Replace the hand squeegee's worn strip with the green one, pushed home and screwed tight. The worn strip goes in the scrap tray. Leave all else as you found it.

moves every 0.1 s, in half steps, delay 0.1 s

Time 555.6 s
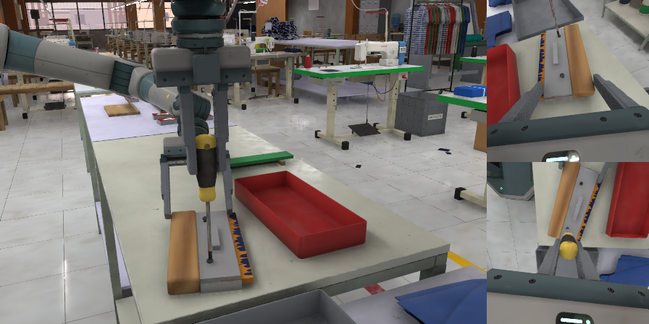C518 R487550400500600500596500527031e444480327 L478588443510564424401500487110e418534561

R500504504500382500500
R500504504500360500500
R500504506500350500500
R498504506500348500500e508510506
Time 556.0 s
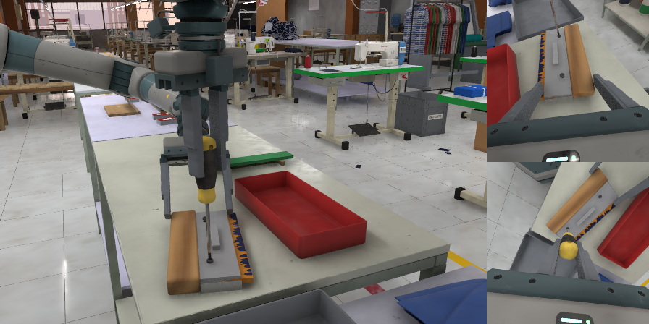C518 R488551401500600500565500576031e445481327 L478588443510564424401500487110e418534560

R498504506500346500500
R496504506500346500500
R496504506500346500500e506504506
R494504504500346500500
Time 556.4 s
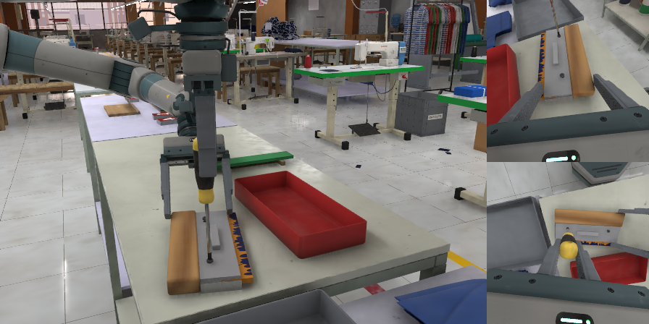C518 R488551402500600500485500599031e446482328 L478588443510564424401500487110e418534560

R494504504500346500500
R492504502500344498500
R492504502500344498500e504510502
R492504500500346498500e502508500
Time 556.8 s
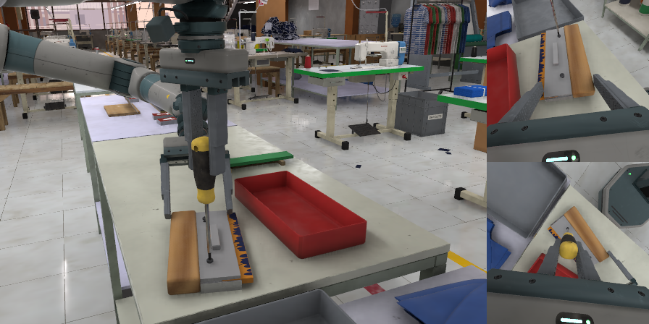C518 R487551403500600500416500554031e446483328 L478588443510564424401500487110e418534560

R492504500500346500500e502506500
R494504498500346500500e502510500
R494504498500346500500
R494504496500346498500
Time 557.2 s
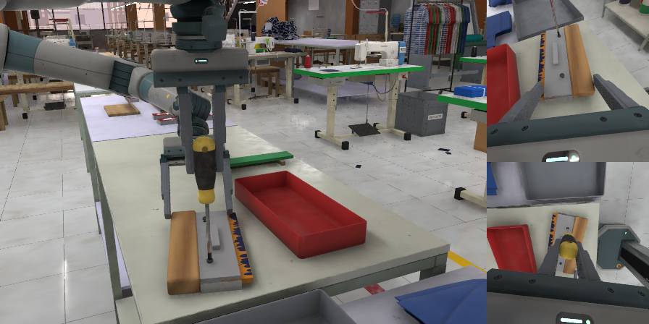C518 R486551402499600500404499472031e446484327 L478588443510564424401500487110e418534560

R494504496500346498500e500510498
R496504496500344498500
R498504496500344500500
R498504496500346500500e500506498
